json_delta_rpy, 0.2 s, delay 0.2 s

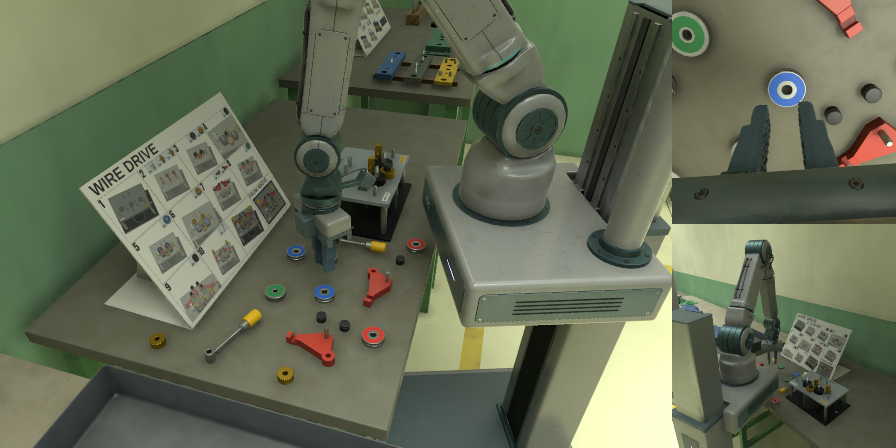R 373 31 85, -1 0 -100, -51 86 0, 21. Base. Camera 374 745 677, -3 -81 -58, -100 4 -1

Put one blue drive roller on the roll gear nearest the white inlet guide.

{"arm": {"position": {"x": 0.3, "y": 0.2, "z": -0.4}}}
